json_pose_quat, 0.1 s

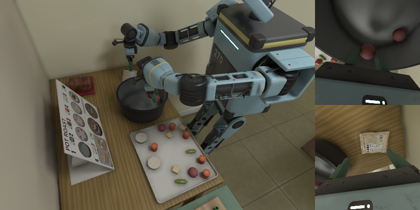R 517 -301 128, 0 0 -100, 0 -100 0, 110. L 402 -16 96, -28 11 -95, -33 -94 -1, 44. Base. Camera 591 693 808, -19 -66 -72, -98 19 8
{"right": {"position": [0.517, -0.301, 0.128], "rotation": [0.000, -1.000, 0.000, 0.000], "gripper": 0.110}, "left": {"position": [0.402, -0.016, 0.096], "rotation": [0.029, -0.975, 0.165, 0.149], "gripper": 0.044}, "base": [0.000, 0.000, 0.000]}

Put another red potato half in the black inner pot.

{"right": {"position": [0.517, -0.300, 0.129]}, "left": {"position": [0.390, -0.012, 0.053], "rotation": [0.032, -0.970, 0.169, 0.170], "gripper": 0.041}}
